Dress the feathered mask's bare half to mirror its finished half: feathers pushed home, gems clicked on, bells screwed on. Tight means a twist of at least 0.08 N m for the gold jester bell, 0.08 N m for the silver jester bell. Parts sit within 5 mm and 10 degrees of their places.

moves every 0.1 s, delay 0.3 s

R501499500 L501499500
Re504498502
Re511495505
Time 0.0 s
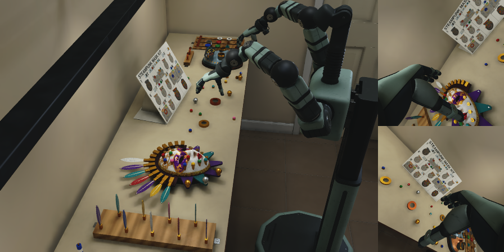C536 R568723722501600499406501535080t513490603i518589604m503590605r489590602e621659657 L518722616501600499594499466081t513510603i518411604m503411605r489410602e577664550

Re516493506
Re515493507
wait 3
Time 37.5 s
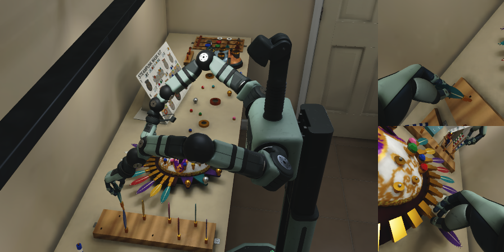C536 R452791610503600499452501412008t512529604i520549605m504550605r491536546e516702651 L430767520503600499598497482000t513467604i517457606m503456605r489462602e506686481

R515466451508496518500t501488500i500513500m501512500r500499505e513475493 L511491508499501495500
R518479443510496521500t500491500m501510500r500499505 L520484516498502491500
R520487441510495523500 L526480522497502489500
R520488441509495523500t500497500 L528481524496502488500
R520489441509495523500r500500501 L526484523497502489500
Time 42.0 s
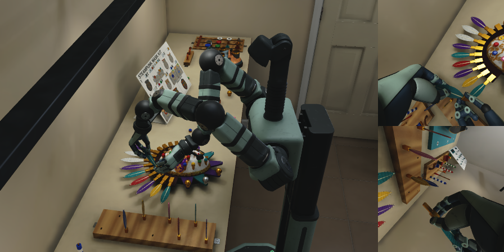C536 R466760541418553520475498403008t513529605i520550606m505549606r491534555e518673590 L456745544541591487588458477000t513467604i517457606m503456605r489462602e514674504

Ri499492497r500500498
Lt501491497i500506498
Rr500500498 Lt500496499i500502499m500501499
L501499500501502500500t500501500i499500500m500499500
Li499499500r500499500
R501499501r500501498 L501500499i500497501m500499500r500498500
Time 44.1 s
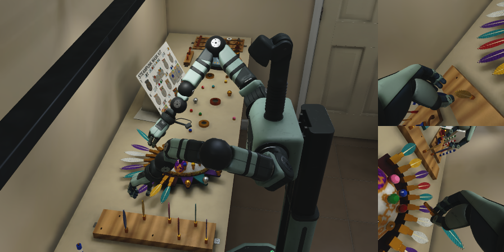C536 R457773595466593512445491417004t513531605i520548605m505547605r491536547e526687651 L453769514500600500598500483027t513481605i518441605m503441605r489441602e515681466

R494523532494505488500 L501518499
R496527519497503493500 L501517499
R498530509498502497500 L501515499
R500526502 L501509499
R501520500
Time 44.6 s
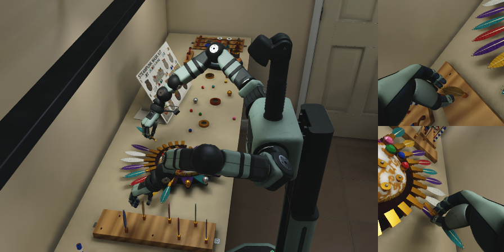C536 R451784621497600497431496427004t513531605i520548605m505547605r491536547e526698658 L453781514500600500599500483027t513481605i518441605m503441605r489441602e510687468

R501511499
hold
hold
hold
hold
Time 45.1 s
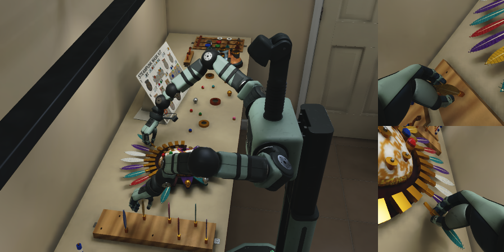C536 R450796623500600495430497429004t513531605i520548605m505547605r491536547e521706658 L453785514500600500598500483027t513481605i518441605m503441605r489441602e508690468

hold
R501499498t501516494m499490495
R501498498
hold
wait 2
R502499499501499500500 Lt500496500i500502500m500504500r500504500
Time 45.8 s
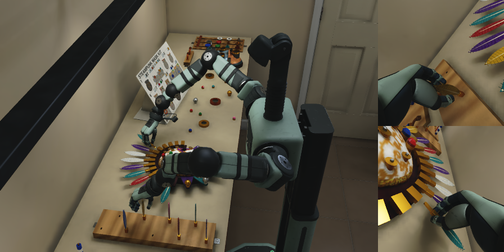C536 R450796623500600495430497429004t513531605i520548605m505547605r491536547e521705657 L453785514500600500598500483027t513481605i518441605m503441605r489441602e508690468

R503499498501496500500 Lt500494500i500504500m500505500r500506500
R503499498501494500500 Li500504500m500505500
R504499498501494500500 Lt500495500i500504500m500506500r500506500
R504499497501495500500 Lt500496500i500504500m500505500r500506500
R505499496501496500500 Lt500496500i500504500m500506500r500506500
R505499496 Lt500496500i500505500m500506500r500506500
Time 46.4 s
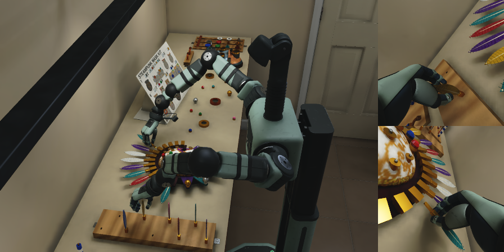C536 R450796623500600497434497425004t513531605i520548605m504547605r491536547e521705657 L453785514500600500598500483019t513476605i518444605m503446605r489445602e508690468

R505499495 Lt500495500i500505500m500506500r500506500
R505499495 Lt500495500i500505500m500506500r500506500
R505499496 Lt500495500i500505500
R505499496 Lt500495500i500505500m500501499
R505499496t500516494i499493497 Lt500500499i500505500m500501499
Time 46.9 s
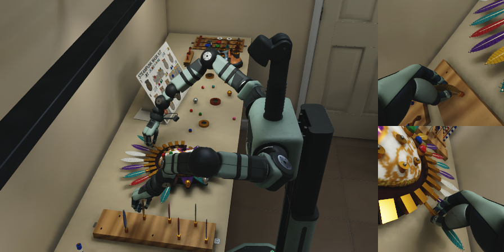C536 R452796621500600498438498422004t513531605i520548605m504547605r491536547e520704656 L453785514500600500598500483006t513470605i518450605m503454606r489454603e508690468

R505500496 Lt500495498i500502499m500503498r500503499
R505500495 Lt501490496i500504497m500505498r500504500
R505499495 Lt501485495i499505497m501506498
R505499496
R505499496
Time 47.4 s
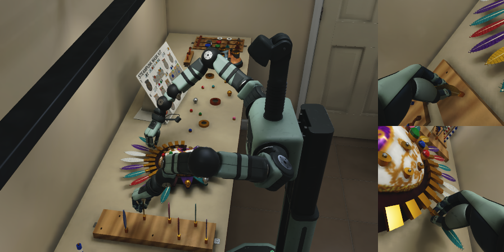C536 R454796619500600498438498422004t512531605i520548605m504547605r491536547e521703657 L453785514500600500598500483000t513469605i518456606m503456606r489458602e508690468

R505499496e501503502 Lt501489495i500507497
R505499496
hold
hold
R501499499
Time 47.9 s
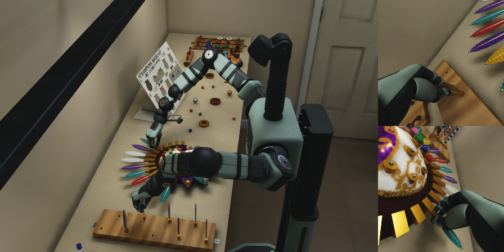C536 R457796617500600498438498422004t512531605i520548605m504547605r491536547e522703657 L453785514500600500598500483000t513466604i517454605m504457606r489462603e508690468

hold
hold
hold
hold
hold
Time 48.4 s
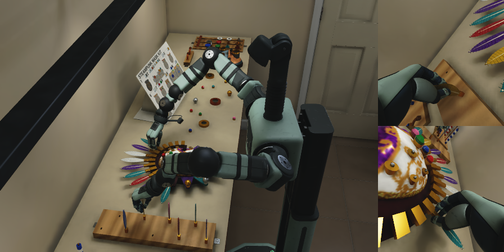C536 R457796617500600498438498422004t512531605i520548605m504547605r491536547e523703658 L453785514500600500598500483000t514466604i518455605m504458606r489462603e508690468

Rt500508497i499497499m500495497 L501493499
Rt499500500i500500501m500499500 L501485499
Rt500499500i500501500m500501500 L502478500
R501498500 L502474501500500499500
R501490500t500500499i500501499m500501499 L503469504499500497500
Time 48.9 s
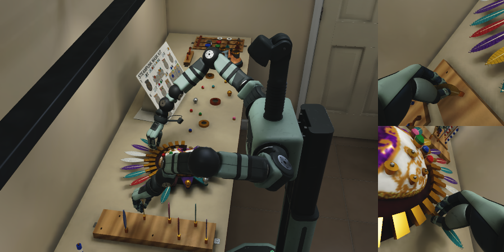C536 R457796617500600498438498422004t512530605i520548605m504547605r491536547e523703658 L453784514500600500598500483000t514466604i518455605m504458606r489462603e509689468

R501479500i500502500m500501500 L504467509498501495500
R501466499t500496500i500505500m500505500 L506467515498502492500
R503457497t500492500i500509500m500509500r500499504 L508471517498501490500
R506452486502498504500t500489500i500511500m500511500 L506482512498501493500
R509452473504496507500t501489500i500513501m501512500r500500505 L503493504
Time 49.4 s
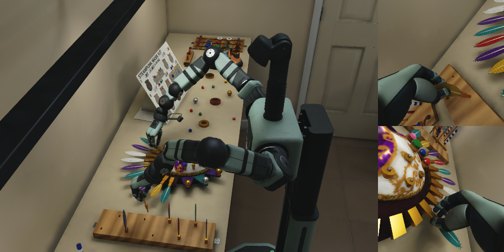C536 R457792617500600498438498422008t512528604i520550605m504549605r491536547e524701658 L453770516504600499598496482000t514466604i518455605m504457606r489462603e514681470

R513461458506495511500t501489500i500512501m501511500r500499505 Lt500489496m500505497
R516472447508494514500i500507500e504478487 L501499499500500499500
R518481443509493515500r500499503e497480481 L504491509499501494500
R518484443509493516500t500498500e491478473 L507481522497502488500
R518485443509492516500 L509477528496502485500
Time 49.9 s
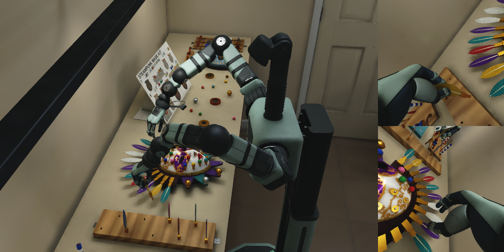C536 R460769607490599502442496419036t513516605i520565606m505563605r492535552e532687656 L455762522514599496597485481000t514466604i518455605m504458606r489462603e516676475

R518485443509492516500 L510478529496503484500
R519485442509492516500 L510481527496503485500
R519485441509493516500 L510483523496502487500
R519485442509493516500 L509485519497501488500
R518486444508493516500 L507488516498502490500
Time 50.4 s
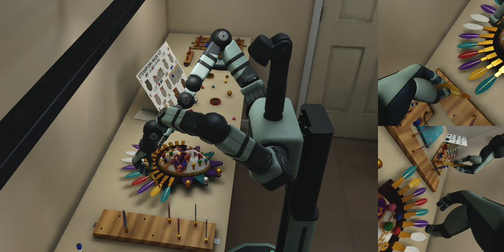C536 R469760578460590515455495411044t513511605i520568605m505567605r492534555e529674640 L459753532534594491591465479000t513466604i518455605m504458605r489462603e515673489

R516488450507493514500 L506491513498502492500
R514490459506494512500e512493446 L505493510499501495500
R511493470505496509500e505500465 L503496506499500497500
R507495480504497506500e498504481
R503497490e496503493 L501500501500500500500
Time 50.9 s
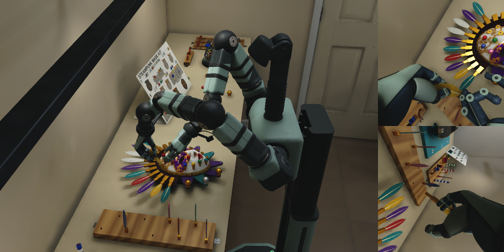C536 R477752549434572520468498405044t513511605i520568605m505567605r492534555e532661603 L462746542552584485581446478000t513466604i518455605m504458605r489462603e514674505

Re497501499
L501499500
hold
hold
hold
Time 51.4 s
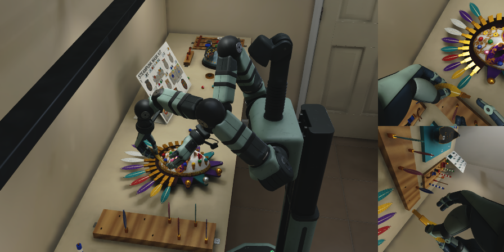C536 R480750539426564521473500404044t513511605i520568605m505567605r492534555e534661592 L463745544554583484580444478000t513466604i518455605m504458605r489462603e514674508

hold
R501500501
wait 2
R502499500
hold
B498498501
B492490504
B483479508
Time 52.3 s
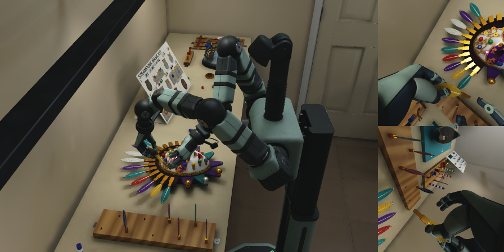C536 R480750540426564521473500404044t513511605i520568605m505567605r492534555e534661592 L463745544554583484580444478000t513466604i518455605m504458605r489462603e514674508

B475469513
B468461516
B463455518
B461452520
B461452520
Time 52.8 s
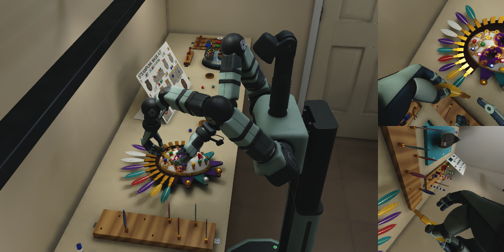C536 R488750546426565519476500403044t513511605i520568605m505567605r492534555e540660599 L471745549554583486580444480000t513466604i518455605m504458605r489462603e522674514

B463455519
B468460517
Lt499489497 B474468514
B481477509
B489487505
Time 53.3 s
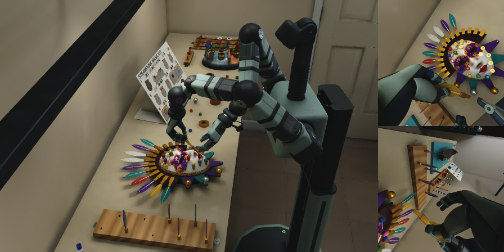C536 R510750565425564513483500401044t513511605i520568605m505567605r492534555e556661620 L492745567555583490582444486000t513466604i518455605m504458605r489462603e544674534

hold
hold
hold
hold
hold
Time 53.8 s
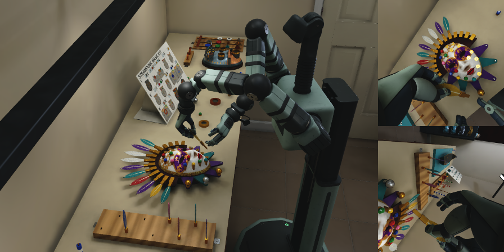C536 R516750572424564511485500401044t513511605i520568605m505567605r492534555e563661630 L499745573555583491582444488000t513466605i518455605m504457606r489462603e553674544

hold
hold
hold
hold
R498502502499496500500t500504500i500496500m500497500
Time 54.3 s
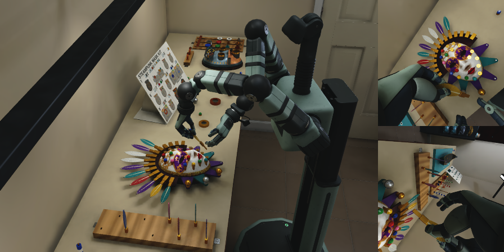C536 R516750571424564511485500401044t513511605i520568605m505567605r492534555e563661630 L499744573555583491582444488000t513466605i518455605m504457606r489462603e554674543

R496505505498492500500t500506500i500495500m500495500
R493508507497490499500m500495500
R490509508497489499500t500505500i500495500m500495500
R488510506498493500500t500504500i500495500m500495500
R488510502499497500500t500504500m500495500
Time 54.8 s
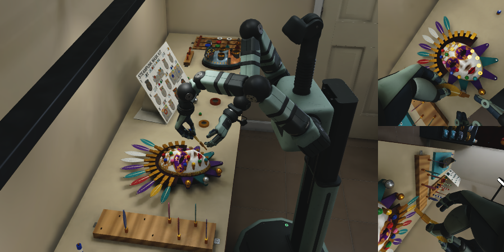C536 R515751572424565505493498400037t513514605i520564605m505564605r492534555e558662635 L498745573555583491582444488000t513466605i518455605m504457606r489462603e554674543

R494505498t500504500i500496500m500495500
R500501498t500505500i500496500m500495500
Rt500505500i500496500m500495500
Rt500505500i500495500m500495500 L502499500
Rt500505500i500495500m500495500
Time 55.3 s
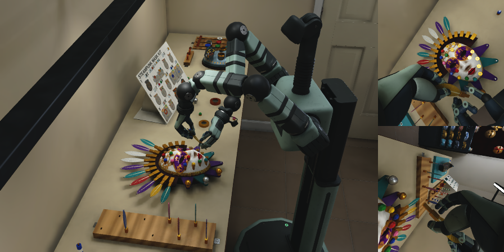C536 R509756573425566496501496400025t513520605i520558605m505557605r492534555e546670647 L498745573555583491582444488000t513466605i518455605m504457606r489462603e554674543

Rt500505500i500495500m500495500
Rt500505500i500495500m500495500
Rt500505500i500495500m500495500 Lt500488495
Rt500501499i500495500m500500499
Rt500505498i499499499m500497498
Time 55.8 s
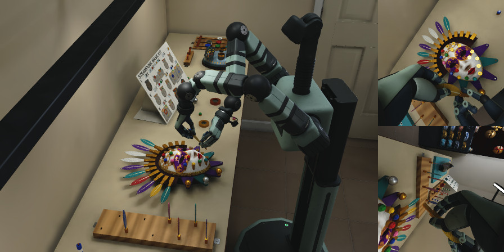C536 R509756573425566496501496400011t513527605i520551605m505550606r492534555e546670647 L498745573555583491582444488000t513466605i518455605m504457606r489462603e554674543

Rt501512496i499497498m499495497r500500499
Rt501519493i498494497m499492496r500500497
Rt502519493i498492497m499491496
hold
Rt502517494r500500498
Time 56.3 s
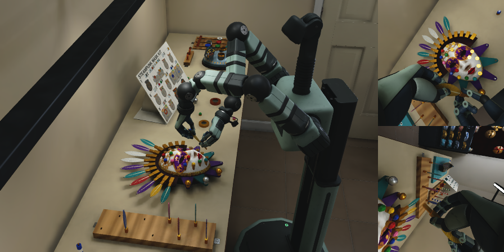C536 R509756573425566496501496400008t513528604i520549605m505549605r492534555e546670647 L498745573555583491582444488000t513466604i518455605m504457606r489462603e554674543

Rr500500498
Rr500500498
R501499499
Rt501515494r500500498
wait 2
Rr500501498 L502500500501501500500t500494498i500503499m500503499
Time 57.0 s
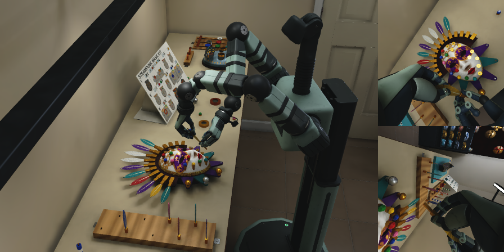C536 R509756573425566496501496400004t513531604i519548605m505548605r492534550e546670647 L498745573555583491582444488000t513466604i518455605m504457606r489462603e554674543

L502500500501502500500t500499500i500501500m500501500
Lt500501500i500499500m500499500r500499500
R502499501 L501500498
R501500510 L500501490501500502500t500501500i500499500m500499500r500498500
R500502521499502499500 L498503480501500504500i500498500m500498500r500498500
R495505529496507496500t502514495m500489495r500501499 L496505467501500507500t500505500i500495500m500494500r500494500
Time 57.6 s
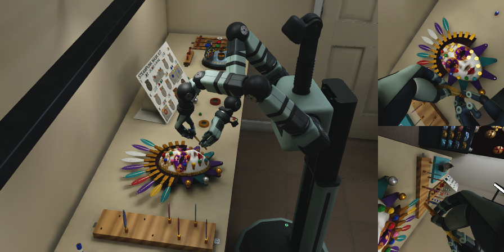C536 R509756573425566496501496400004t513531604i519548605m505548605r492535547e546670646 L498745573555583491582444486000t513468605i518454605m504456606r489462603e554674543

R490508533494513493500 L495507457501500509500t499508500i500491500m500490499r500490500
R487510532492517491500 L493508448502500511500t499511500i500489500m500490499r500482500
R485511530491519490500 L492509442503500512500m500491500
R484512530490521489500m498492496e495510518 L492510439503500512500m500494500r500491500
R483512531490521489500 L492511440502500512500i500499500r500496500
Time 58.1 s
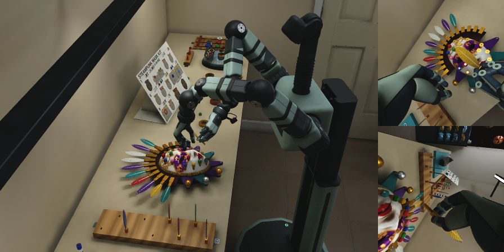C536 R507758585428570500491491401004t512531604i519548605m506548605r492536547e545672657 L496747560548588492586452485009t513472605i518449605m504450606r489456602e556672530

R483512532491521489500 L492510441502500512500
R483512533491521489500 L493510441502500513500
R483512533490520488500 L493510441502500513500e517519458
R483511532490520489500 L492510441502500512500e516522462
R483512533490521489500 L492511443501500511500e515522467
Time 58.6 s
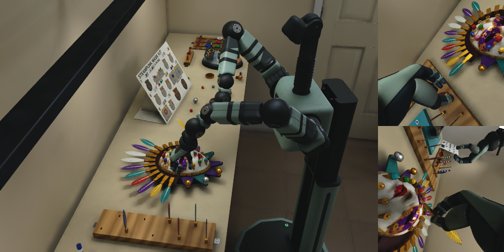C536 R498765601447584511453481414004t512531604i519548605m505548605r492536546e544676666 L492753529527596496595472484026t512480605i518441605m504441605r489441603e565675505

R483512533491521489500 L493511448501500511500
R483512533490521489500 L495514460501500509500
R483512533490520489500 L497518473501500506500
R483513534490520489500 L499522486
R483514533491520489500 L500526495
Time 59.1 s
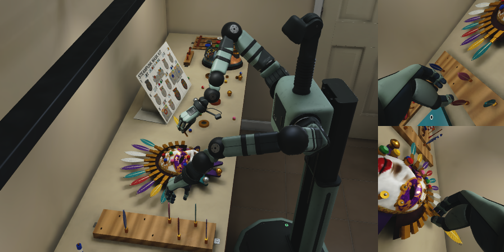C536 R489772618471595511420482442004t512531604i519548605m505548605r492536546e543681674 L487760498506600499598494483026t512480605i518441605m504441605r489441603e575686486

R486517528492517491500 L501525500
R489523523494513493500 L501523501
R494528515496508495500 L501521501500500501500
R497530507498504498500e487522500 L501520501
R500527503500502500500e488520498 L501518501
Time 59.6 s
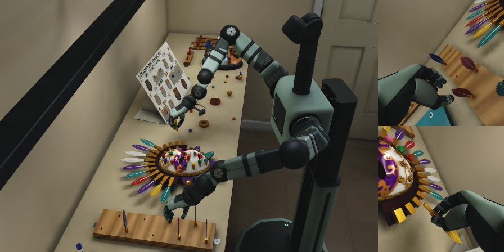C536 R480780634493600501403494477004t512531604i519548605m505548605r492536546e542688680 L486772490501600500598499483026t512480605i518441605m504441605r489441603e574693481

R501521501 L501515501
R501511500 L501508500
hold
R501499500
hold
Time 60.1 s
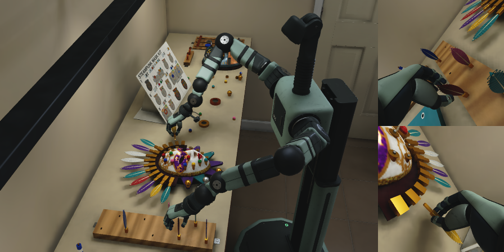C536 R478795638498600498401498486004t512531604i519548605m505548605r492536546e537697681 L486783490500600500598500483026t512480605i518441605m504441605r489441603e572698480

hold
L501499501
L501499502
R501500501
hold
hold
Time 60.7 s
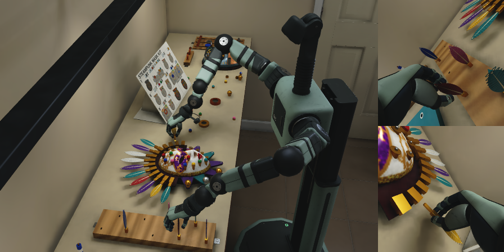C536 R478796638498600498401497486004t512531604i519548605m505548605r492536546e536698680 L486783490500600500598500483026t512480605i518441605m504441605r489441603e571699480

R501499501
hold
R501499500499499500500 L501499501t500495500i500503500m500504500r500505500
R503499498498498499500 L503499503t500493500i500504500m500505500r500506500
R504499497497498499500 Lm500505500r500506500
R504498496 L503500502t500495500i500504500m500505500r500506499
R503499496499499500500 Lt500495500i500504500m500505500r500506500
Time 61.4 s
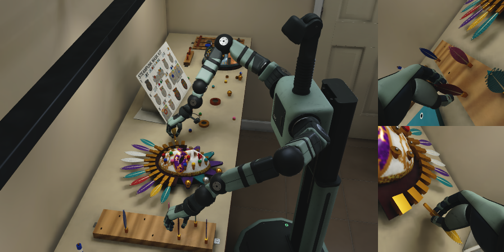C536 R478796638498600497401498485004t512531604i519548605m505548605r492536546e536698681 L486783491500600500598500483023t512478605i518443605m504443605r489443603e571699480

R502499495 Lt500495500i500504500m500505500r500506500
R502500494 Lt500495500i500504500m500505500r500505500
R502499494 Lt500495500i500504500m500505500r500506500
R502499495 Lt500495500i500504500m500505500
R502499495 Lt500495500i500505500m500505500
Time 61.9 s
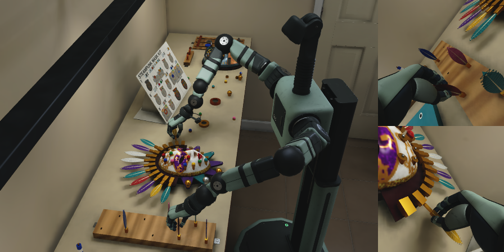C536 R479795635499600495402498483004t512531604i519548605m505548605r492536546e537698681 L487784491500600500598500483008t512470605i518449605m504450605r489452603e572698480

R502500495 Lt500499499i500505500m500501499
R502500495 Lt500497499i500502500m500501499r500502500
R501499496 Lt501491497i499502499m500502499
R501499496 Lt501486495i499503498m500504498
R502499495 Lt502484494i499506497m500505498
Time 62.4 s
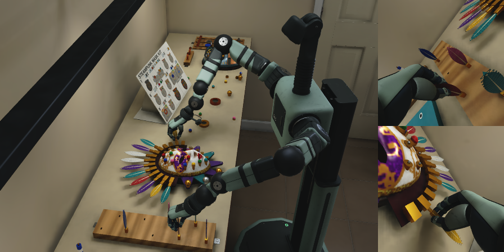C536 R479795632499600495402498483004t512531604i519548605m505548605r492536546e535697679 L487784491500600500598500483000t512467605i518454606m504455606r489457603e572698480

R502499495 Lt501486495
R502499496 Li500508497
Lt501488495m500506497
hold
hold
